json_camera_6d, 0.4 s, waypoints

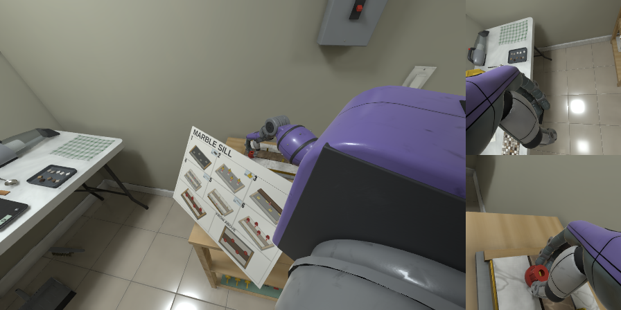R 94 -13 769, 1 76 65, -55 -54 64, 21, tips 15 28 124, 24 66 125, 6 64 125, -10 40 60. L -563 19 47, 14 94 30, 30 25 -92, 30, tips 15 -24 125, 23 -69 125, 6 -69 125, -10 -40 66. Base. Head -49 41. Camera 549, 0 -75 -66
{"right": {"position": [0.094, -0.013, 0.769], "rotation": [-0.838, 0.361, -0.410, -0.546, -0.544, 0.637], "gripper": 0.021, "thumb": [0.015, 0.028, 0.124], "index": [0.024, 0.066, 0.125], "middle": [0.006, 0.064, 0.125], "ring": [-0.010, 0.040, 0.060]}, "left": {"position": [-0.563, 0.019, 0.047], "rotation": [0.943, -0.219, 0.252, 0.303, 0.248, -0.920], "gripper": 0.030, "thumb": [0.015, -0.024, 0.125], "index": [0.023, -0.069, 0.125], "middle": [0.006, -0.069, 0.125], "ring": [-0.010, -0.040, 0.066]}, "base": [0.000, 0.000, 0.000], "head": [-0.847, 0.721]}

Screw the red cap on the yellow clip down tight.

{"right": {"position": [0.094, -0.013, 0.770], "rotation": [-0.241, 0.638, -0.731, -0.970, -0.153, 0.187], "gripper": 0.036, "thumb": [0.015, 0.022, 0.124], "index": [0.024, 0.073, 0.125], "middle": [0.006, 0.073, 0.125], "ring": [-0.010, 0.040, 0.065]}, "left": {"position": [-0.563, 0.019, 0.047], "rotation": [0.943, -0.219, 0.252, 0.303, 0.248, -0.920], "gripper": 0.030, "thumb": [0.015, -0.024, 0.125], "index": [0.023, -0.069, 0.125], "middle": [0.006, -0.069, 0.126], "ring": [-0.010, -0.040, 0.066]}, "base": [0.000, 0.000, 0.000], "head": [-0.845, 0.721]}
